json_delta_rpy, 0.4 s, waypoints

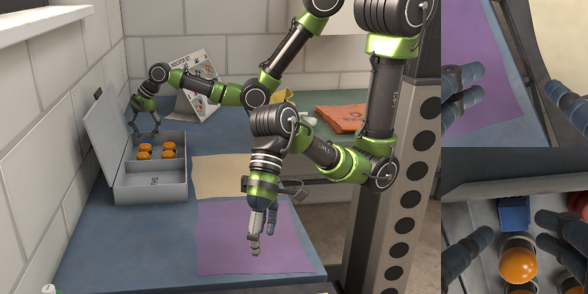R 682 -314 76, 0 1 -100, -100 -2 0, 35, tips 0 -27 146, 12 26 147, -12 26 147. L 376 398 119, 0 0 -100, 43 90 0, 52, tips 0 35 146, 12 -34 146, -12 -34 146. Base. Camera 502 1003 594, -7 -91 -41, -100 8 -1

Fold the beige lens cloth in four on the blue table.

{"right": {"position": {"x": 0.0, "y": 0.1, "z": 62.0}, "thumb": {"thumb_x": 0.0, "thumb_y": -0.1, "thumb_z": 0.0}, "index": {"index_x": 0.0, "index_y": 0.1, "index_z": -0.1}, "middle": {"middle_x": 0.0, "middle_y": -0.4, "middle_z": -0.1}}, "left": {"position": {"x": 0.1, "y": -0.1, "z": 0.1}, "rotation": {"roll": 0.0, "pitch": -0.1, "yaw": 0.0}, "grip": 0.42, "thumb": {"thumb_x": 0.0, "thumb_y": -0.1, "thumb_z": 0.0}, "index": {"index_x": 0.0, "index_y": -0.7, "index_z": 0.0}, "middle": {"middle_x": 0.0, "middle_y": 0.0, "middle_z": 0.1}}, "base": {"forward": 0.1, "left": 0.0, "turn_left": 0.0}}
